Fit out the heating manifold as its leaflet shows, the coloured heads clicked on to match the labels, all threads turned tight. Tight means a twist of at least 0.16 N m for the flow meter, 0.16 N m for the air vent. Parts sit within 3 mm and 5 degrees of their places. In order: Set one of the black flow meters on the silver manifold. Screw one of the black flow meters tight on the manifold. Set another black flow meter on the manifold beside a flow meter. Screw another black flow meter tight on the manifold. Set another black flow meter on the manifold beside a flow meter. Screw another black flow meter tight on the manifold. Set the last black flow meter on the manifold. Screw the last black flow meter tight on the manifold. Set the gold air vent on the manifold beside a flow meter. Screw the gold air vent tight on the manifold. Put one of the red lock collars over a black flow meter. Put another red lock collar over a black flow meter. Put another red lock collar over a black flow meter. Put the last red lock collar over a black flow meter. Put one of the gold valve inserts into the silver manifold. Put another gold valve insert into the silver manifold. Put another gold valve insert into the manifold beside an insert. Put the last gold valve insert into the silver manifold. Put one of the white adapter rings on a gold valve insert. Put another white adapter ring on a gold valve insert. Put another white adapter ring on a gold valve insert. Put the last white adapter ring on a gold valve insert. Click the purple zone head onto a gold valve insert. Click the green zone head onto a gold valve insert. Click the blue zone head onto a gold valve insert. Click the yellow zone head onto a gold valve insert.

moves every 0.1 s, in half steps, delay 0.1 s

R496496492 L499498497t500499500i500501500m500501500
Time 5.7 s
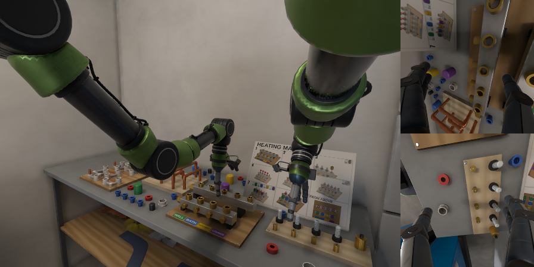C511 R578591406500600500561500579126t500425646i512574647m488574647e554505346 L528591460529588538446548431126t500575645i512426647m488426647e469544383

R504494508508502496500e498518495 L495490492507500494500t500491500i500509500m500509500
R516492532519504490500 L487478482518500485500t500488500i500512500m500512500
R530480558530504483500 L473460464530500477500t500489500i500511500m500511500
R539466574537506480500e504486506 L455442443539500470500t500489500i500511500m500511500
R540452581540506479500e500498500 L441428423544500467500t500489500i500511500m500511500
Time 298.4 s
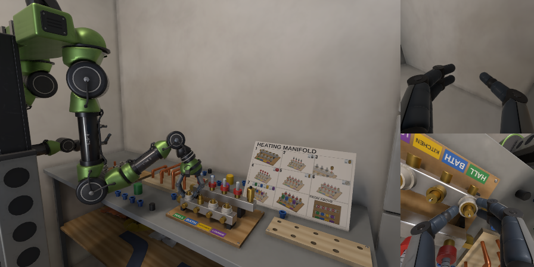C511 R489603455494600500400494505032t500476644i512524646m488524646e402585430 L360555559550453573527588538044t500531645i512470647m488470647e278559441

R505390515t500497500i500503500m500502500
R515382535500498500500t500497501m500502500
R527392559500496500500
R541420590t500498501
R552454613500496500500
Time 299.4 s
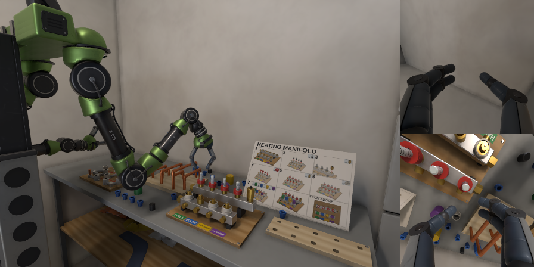C511 R502583483494600499400494501039t500471646i512528646m488527646e432580448 L360555559550453573527588538044t500531645i512470647m488470647e278559441

R554580618503494499500
R551588611
R546590600501496498500
R533586576501496496500
R523572553
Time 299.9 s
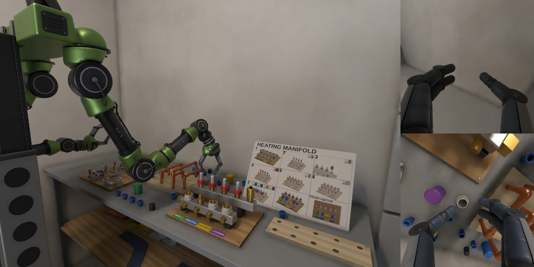C511 R513599507493600499400493498039t500471646i512528646m488527646e437576457 L360555559551453573527588538044t500531645i512470647m488470647e278559441

R511550528
hold
hold
hold
hold
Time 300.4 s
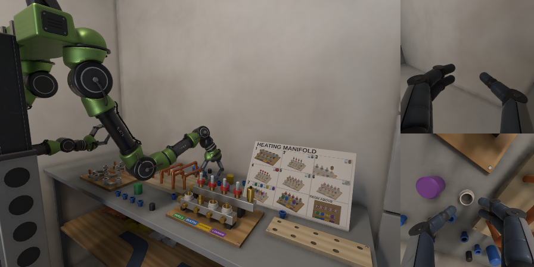C511 R516607513495600500400495497039t500471646i512528646m488527646e438576459 L360555559550453573527588538044t500531645i512470647m488470647e278559441

hold
R498518499
R499538497
R499556497
R499558497t500504500i500496500m500497500
R497552497t500505500m500496500
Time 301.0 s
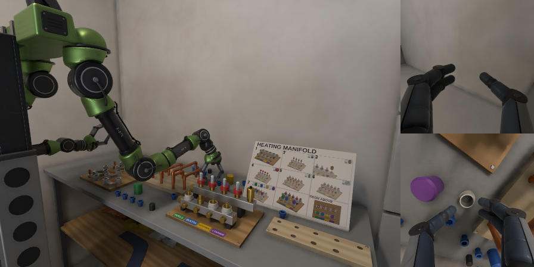C511 R516612513495600500400495497039t500471646i512528646m488527646e437576458 L360555559550453573527588538044t500531645i512470647m488470647e278559441

R497540497t500505500i500496500
R497526497t500505500i500496500m500496500
R498512499i500496500m500496500
Rt500509497i500494499m500494499
Rt500520491i500485495m500486495
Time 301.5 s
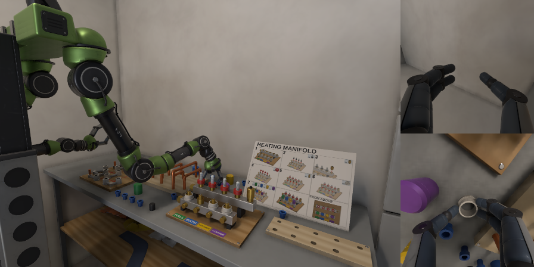C511 R516620512495600500400495497029t500477646i512523646m488523646e436577457 L360555559550453573527588538044t500531645i512470647m488470647e278559441

Rt500528486i500479492m500480492
Rt500523489i500481492m500481493
R499496497t500522491i500480493
R499478497m500480493
R498454493t500522491i500479493
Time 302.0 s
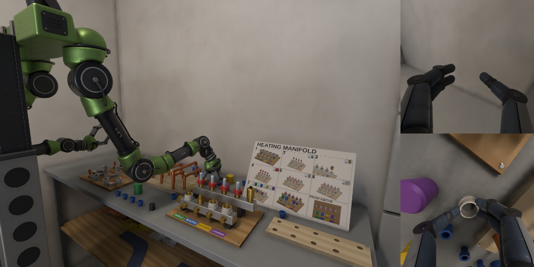C511 R516620513495600500400495497024t500481643i512522646m488522646e436577457 L360555559550453573527588538044t500531645i512470647m488470647e278559441

R494422481
R490398464
R485384443500502500500
R483380425t500521492i500481493m500482494
R478384411499504502500
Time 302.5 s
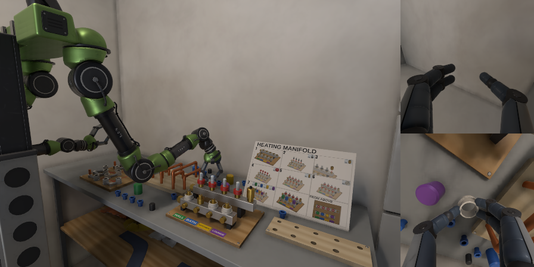C511 R515608509495600500400495497024t500481644i512522646m488522646e436577456 L360555559550453573527588538044t500531645i512470647m488470647e278559441

R476390399499504502500t500520492i500482493
R473400390499504502500t500519492m500483494
R471408383499504502500t500519493i500483494
R469420376499504502500
R470430369499506502500
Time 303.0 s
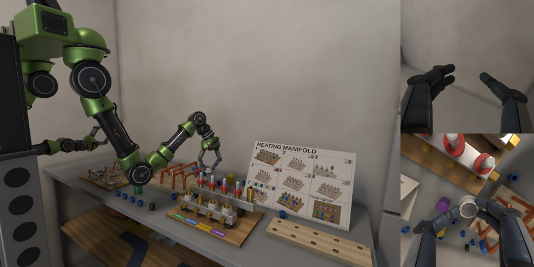C511 R511585490495600501400495499024t500480644i512521646m488521646e436578451 L360555559551453573527588538044t500531645i512470647m488470647e278559441

R468444362
R467462360497504501500t500518493i500484494m500484495
R467490360497504501500
R467520366497504501500m500485495
R472556387500504500500
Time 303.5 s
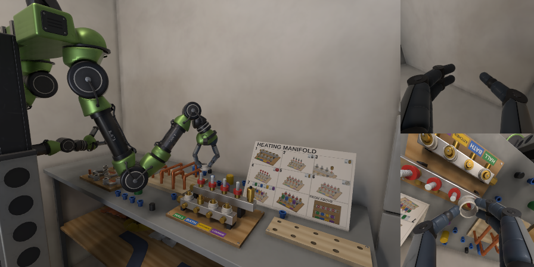C511 R505575464495600501400495502024t500480644i512521646m488521646e434580442 L360555559551453573527588538044t500531645i512470647m488470647e278559441

R477584413500504500500t500517494
R485592443
R490582469
R494556487
hold
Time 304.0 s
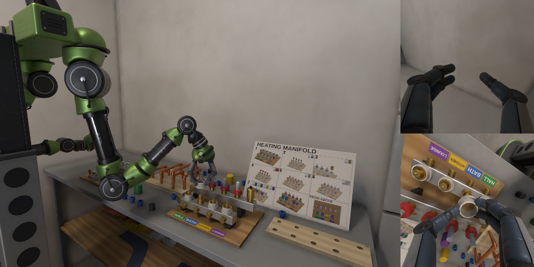C511 R501587448494600501400494505024t500480644i512521646m488521646e420584434 L360554559550453573527588538044t500531645i512470647m488470647e278559441

hold
Ri500485495m500486495
hold
hold
R500508500
R503520499499502502500
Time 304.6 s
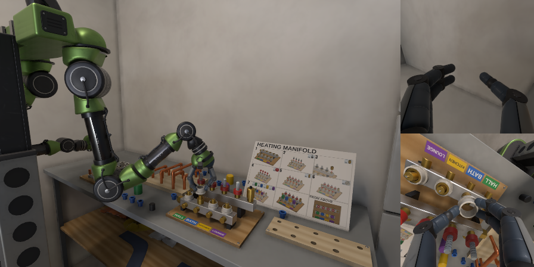C511 R501593447495600501400495505024t500480645i512521646m488521646e417585434 L360554559550453573527588538044t500531645i512470647m488470647e278559441

R503532499
R501538498
R498544499500500500500
R498546499
R497542501
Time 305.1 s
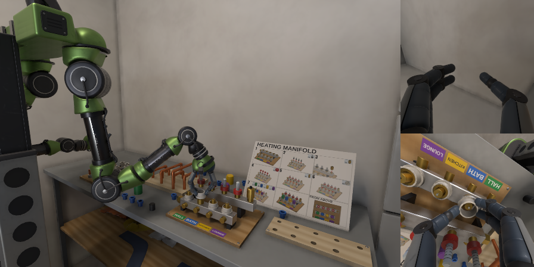C511 R502598447494600500400494506024t500480645i512521646m488521646e414585433 L360555559551453573527588538044t500531645i512470647m488470647e278559441

R500534500
hold
R498512499
hold
hold
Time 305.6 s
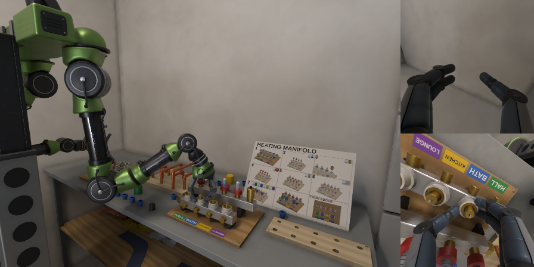C511 R501604447494600501400494505024t500480644i512521646m488521646e411585433 L360554559550453573527588538044t500531645i512470647m488470647e278559441

hold
R500500500t500509498i500492498m500493498
Rt500499500i500499500m500499500
Rt500499500i500501500m500501500
R500496500t500498500i500503500m500503500
R500478500t500497500i500504500m500504500
R501454503t500497500
R506420513500504500500t500497500
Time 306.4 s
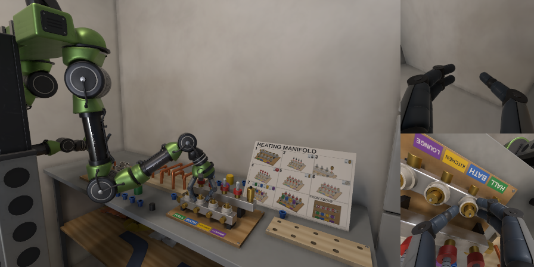C511 R502603447494600501400494505032t500476645i512525646m488525646e411585433 L360555559550453573527588538044t500531645i512470647m488470647e278559441

R512398526500508500500t500495500i500503500m500503500
R528390551500512500500t500492500i500506500m500506500
R540400575500514500500
R556424597500516500500
R564452614500518500500i500502500
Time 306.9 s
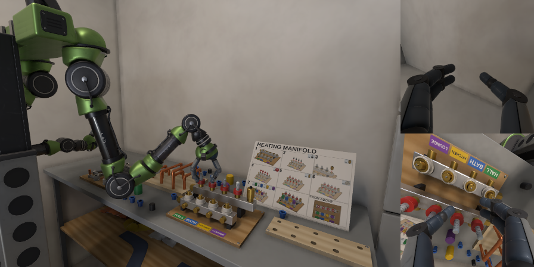C511 R506585455494600501401494511046t500468645i512531646m488531646e425583437 L360554559550453573527588538044t500531645i512470647m488470647e278559441

R569482624500520500500
R570506628500520500500
R570526626500520500500m500501500
R567542623501520498500
R565556618501520498500
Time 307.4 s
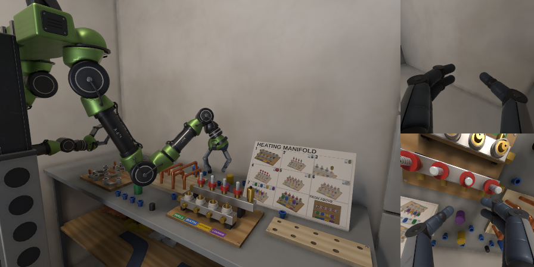C511 R520584478494600501403494524048t500467645i512532646m488532646e442577449 L360555559550453573527588538044t500531645i512470647m488470647e278559441

R563568613499520497500
R558580603501518498500
R550588589501516498500
R536586565501512496500
R523576543501510496500
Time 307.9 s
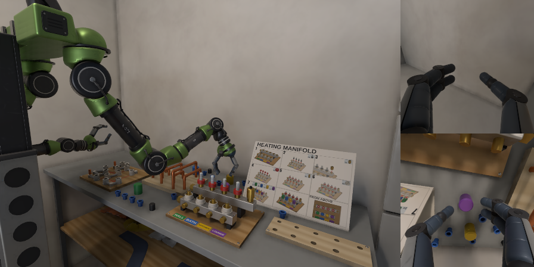C511 R532598499494600501407494536048t500467645i512532646m488532646e450570460 L360555559551453573527588538044t500531645i512470647m488470647e278559441

R511552521
hold
R499512502
R498504499
hold
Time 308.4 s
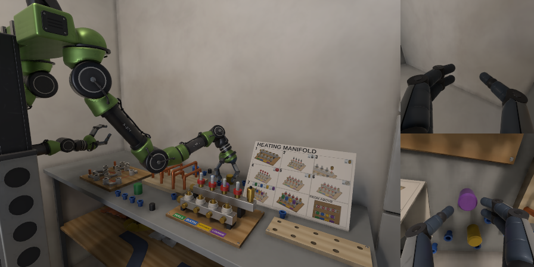C511 R534606503495600502408495539048t500467645i512532646m488532646e451568462 L360555559551453573527588538044t500531645i512470647m488470647e278559441

hold
R496520499
R494538498500498500500t500504500i500496500m500497500
R494550498t500510500i500495500m500490500
R496544499t500506500
R496530499t500504500i500495500m500496500
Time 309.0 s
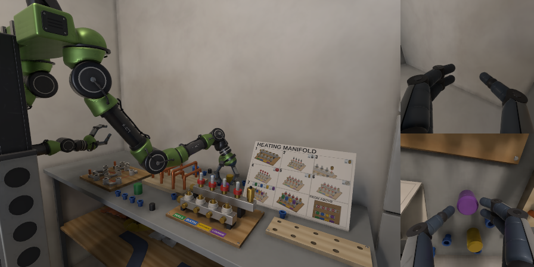C511 R534611503495600502408495539042t500470645i512530646m488530646e450569461 L360555559551453573527588538044t500531645i512470647m488470647e278559441

Rt500498500i500495500m500501500
Rt500506498i500496499m500496499
Rt500520493i500487496m500485496
Rt500531487i500479493m500476492
Rt500526490i500482494m500480494
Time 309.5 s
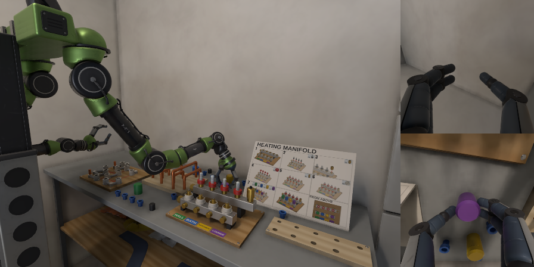C511 R533615503495600502408495539035t500474644i512526646m488526646e449570461 L360555559551453573527588538044t500531645i512470647m488470647e278559441

R498496499i500481494m500479493
R499480497t500526489i500479493m500478492
R498458493
R498426482
R495404466
R492390446
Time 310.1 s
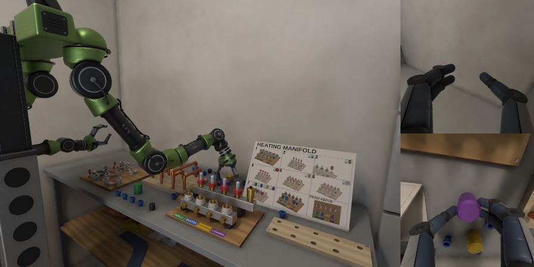C511 R533608502495600502408495539034t500475644i512526646m488526646e449570461 L360555559551453573527588538044t500531645i512470647m488470647e278559441

R490386428t500529488i500477492m500475492
R488390412t500530487i500476491m500474491
R488398401
R487406393
R484412387
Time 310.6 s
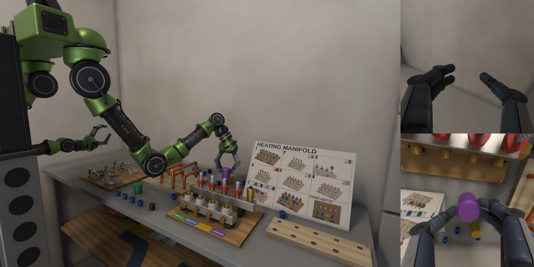C511 R532588487496600502408495539033t500475644i512526646m488526646e450570457 L360555559551453573527588538044t500531645i512470647m488470647e278559441

R484420381
R484428377
R483438372
R483446368
R483460363t500528488i500477492m500476491
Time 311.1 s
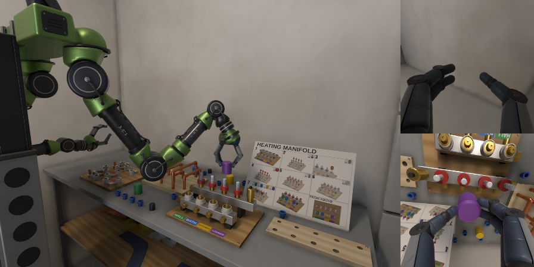C511 R530575466496600502408495539033t500475644i512526646m488526646e452571449 L360555559551453573527588538044t500531645i512470647m488470647e278559441

R483476361t500525491i500480494m500478493
R483504363t500521493i500483495m500482494
R482530370
R485560392
R486584418
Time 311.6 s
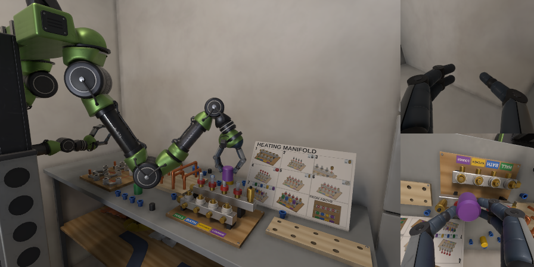C511 R527573438495600502408495539034t500475644i512526646m488526646e451574438 L360554559551453573527588538044t500531645i512470647m488470647e278559441

R492588448
R493578472500500500500
R496552488
hold
hold
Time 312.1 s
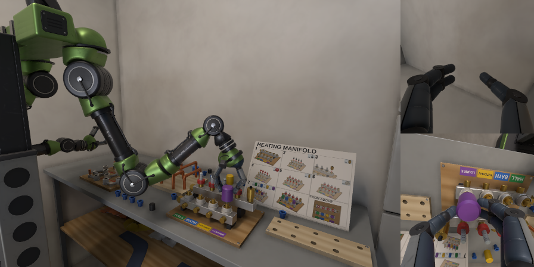C511 R526587429495600502408494539034t500475644i512526646m488526646e441579433 L360554559551453573527588538044t500531645i512470647m488470647e278559441

hold
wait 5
R496496500
hold
hold
hold
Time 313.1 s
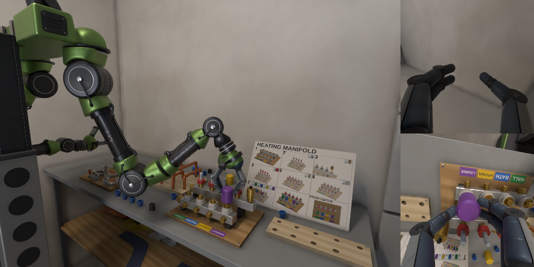C511 R525588429495600502408495539034t500475644i512526646m488526646e440579433 L360554559551453573527588538044t500531645i512470647m488470647e278559441

hold
R499508502498500499500
R499518502496502499500
R499534502
R497542501
R497544501
R497542501
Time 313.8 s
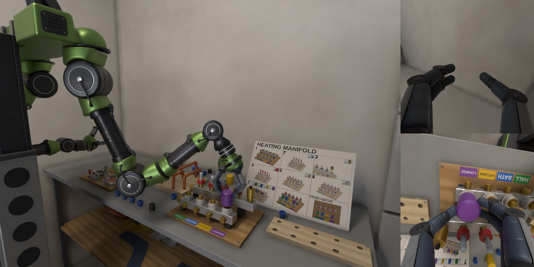C511 R526592429495600501408496539034t500475644i512526646m488526646e438580433 L360554559551453573527588538044t500531645i512470647m488470647e278559441

R498534499
R498528499
R498522499
R498526499t500524491i500480493m500479493
R498526499500500500500t500527489i500478492m500476492
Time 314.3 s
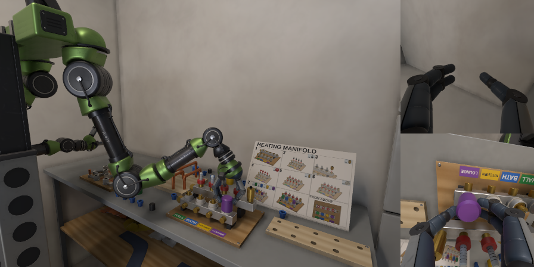C511 R526597429496600500408496539034t500475644i512526646m488526646e435581433 L360554559550453573527588538044t500531645i512470647m488470647e278559441

Rt500531486i500476492m500475492
R498514499
R498504499
R498496499
R498488499
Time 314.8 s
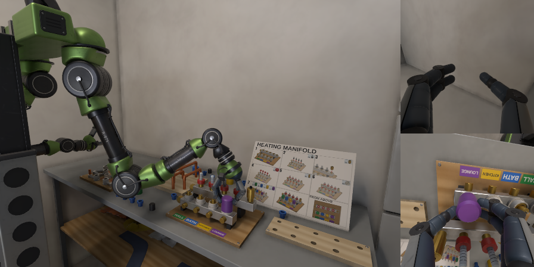C511 R526598429497600500408497539033t500475644i512526645m488525646e435581433 L360555559550453573527588538044t500531645i512470647m488470647e278559441

R497488501
R496488500
hold
hold
hold
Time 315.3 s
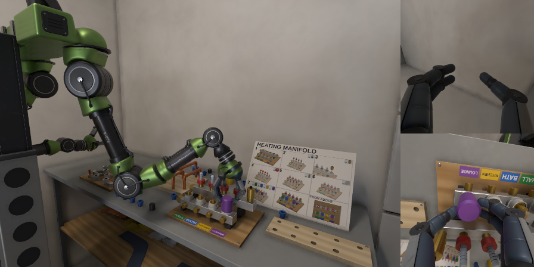C511 R526597429496600501408496539033t500476644i512526646m488526646e435581433 L360554559551453573527588538044t500531645i512470647m488470647e278559441

R497494501t500516494i500487496m500487496
R498498499t500501500i500499500m500499500
Rt500499500i500501500m500501500
Rt500498500i500503500m500503500
R498500499t500497500i500503500m500503500
R497498501i500503500m500503500
R495480502
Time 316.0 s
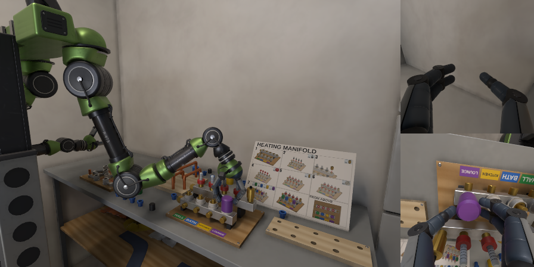C511 R526597429496600500408496539040t500472644i512529646m488529647e435581433 L360554559550453573527588538044t500531645i512470647m488470647e278559441

R490460505t500498500m500502500
R473442516500496500500t500497501
R452436531500492500500t500497501i500501500m500502500
R425442551500488500500t500497501
R402454568500486500500i500501500
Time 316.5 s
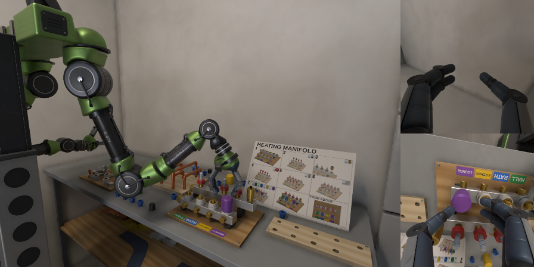C511 R523590431496600500408496538046t500469645i512531646m488531647e436580433 L360554559551453573527588538044t500531645i512470647m488470647e278559441

R385470579501484503500
R377484584501482503500
R372496585501480503500
R372504587501478503500
R372510587501478503500
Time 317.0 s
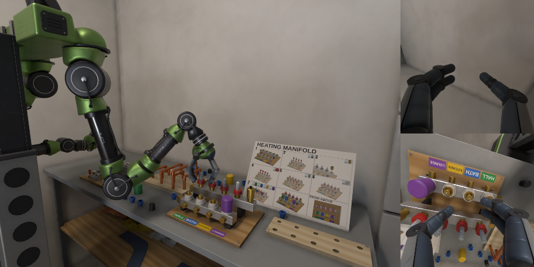C511 R500584447496600500404496526048t500467645i512532646m488532647e424584436 L360555559550453573527588538044t500531645i512470647m488470647e278559441

R374516587501478503500
R374520587501476503500
R374524586501476503500
R374526586502476501500
R374530586502476501500
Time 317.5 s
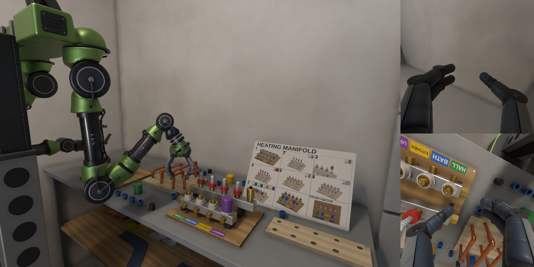C511 R476588464496600499401496511048t500467645i512532646m488532647e406585432 L360555559550453573527588538044t500531645i512470647m488470647e278559441

R375532584502476501500
R375534584501476503500
R377536584501476503500
R377538584501478503500
R377542584503478503500
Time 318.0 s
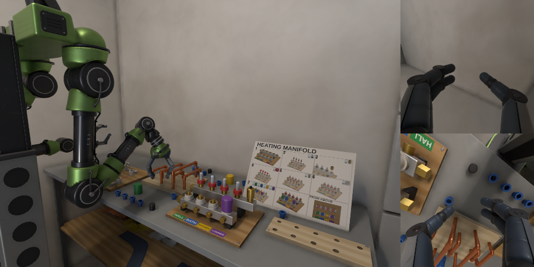C511 R452594481496600499400496495048t500467645i512532646m488532647e398585420 L360554559550453573527588538044t500531645i512470647m488470647e278559441

R377544584503480503500
R379546583501482503500
R388546578501484503500
R405544565501486503500
R428540550
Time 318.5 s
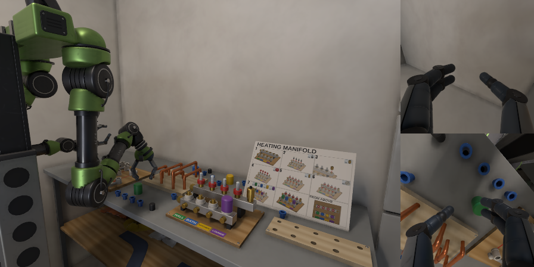C511 R429602496496600498402496483048t500467645i512532646m488532647e404584418 L360554559550453573527588538044t500531645i512470647m488470647e278559441

R454528532501494503500
hold
hold
hold
hold
